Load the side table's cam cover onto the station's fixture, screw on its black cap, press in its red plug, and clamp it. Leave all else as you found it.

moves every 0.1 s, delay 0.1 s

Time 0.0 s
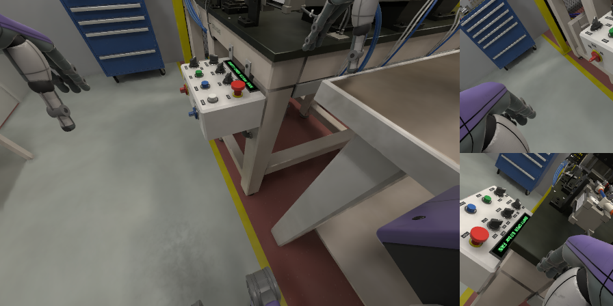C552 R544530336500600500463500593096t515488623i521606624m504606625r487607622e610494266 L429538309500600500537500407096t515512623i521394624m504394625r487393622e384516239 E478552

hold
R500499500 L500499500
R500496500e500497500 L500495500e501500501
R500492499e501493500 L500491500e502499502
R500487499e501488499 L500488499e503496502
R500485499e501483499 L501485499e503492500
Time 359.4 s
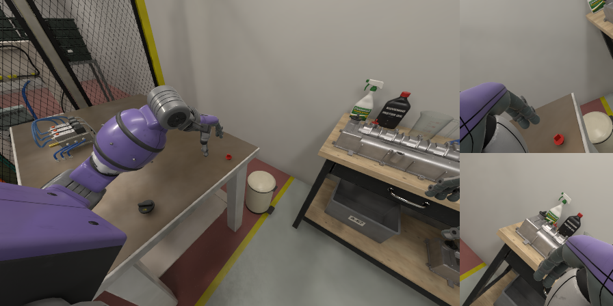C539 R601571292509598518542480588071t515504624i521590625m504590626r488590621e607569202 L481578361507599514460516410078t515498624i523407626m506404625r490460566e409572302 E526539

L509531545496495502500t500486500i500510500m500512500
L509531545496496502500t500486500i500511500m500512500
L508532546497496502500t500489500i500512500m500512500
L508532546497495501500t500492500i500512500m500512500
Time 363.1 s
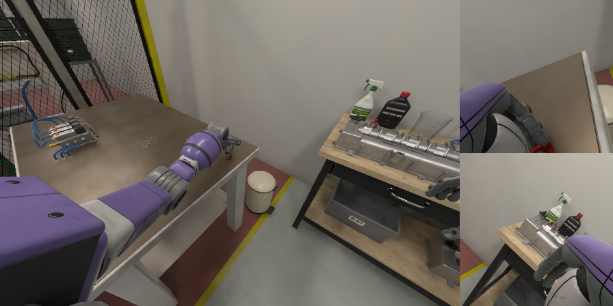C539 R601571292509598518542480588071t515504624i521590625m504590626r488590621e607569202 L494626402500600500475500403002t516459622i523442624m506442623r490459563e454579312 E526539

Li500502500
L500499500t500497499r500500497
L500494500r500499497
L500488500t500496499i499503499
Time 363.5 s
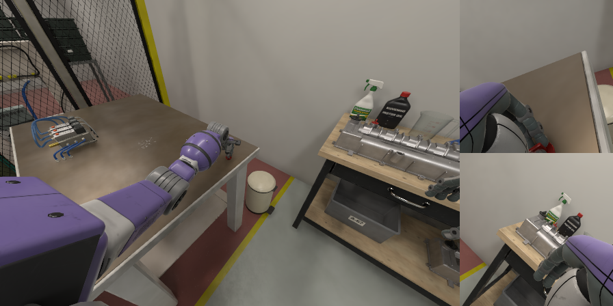C539 R601571292509598518542480588071t515504624i521590625m504590626r488590621e607569202 L494626402500600500475500403001t516459621i523442624m506443623r490459560e454579312 E526539

L500480501r500499497
L500474501m500502500
L500469500r500499498
L500469500m499503500
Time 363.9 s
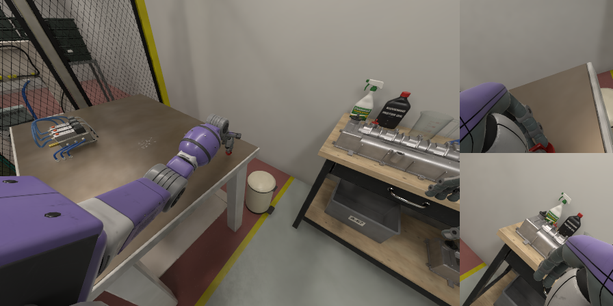C539 R601571292509598518542480588071t515504624i521590625m504590626r488590621e607569202 L494617402500600500475500403001t516459622i523443624m507443624r490458556e453578313 E526539

L500473500i500503499
L500479500t500495499
L500489500
L500497500i500504499
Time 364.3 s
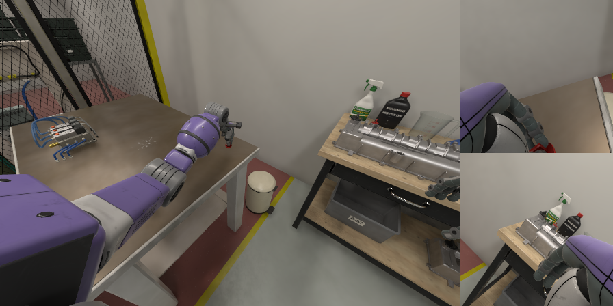C539 R601571292509598518542480588071t515504624i521590625m504590626r488590621e607569202 L494606402500600500475500403001t516459622i523443624m506443624r490457556e453575315 E526539

L500500500t500494498m500504498
hold
L500499498500501500500i499504499
L502496487502504499500
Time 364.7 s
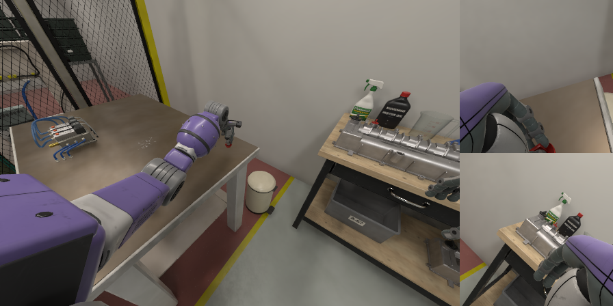C539 R601571292509598518542480588071t515504624i521590625m504590626r488590621e607569202 L494606402500600500475500403000t516459622i524443624m506444624r490457556e453575315 E526539

L504492474503508498500
L505489463504512497500
L506486456505514496500
L507485450506516496500
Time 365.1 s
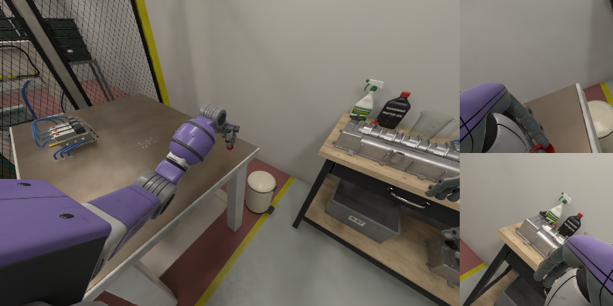C539 R601571292509598518542480588071t515504624i521590625m504590626r488590621e607569202 L496602391503600505462506408000t516459622i523443624m506444624r490457556e447581310 E526539

L508483448506517496500
L508483447505518496500
L508483448505518495500
L508484447505518495500
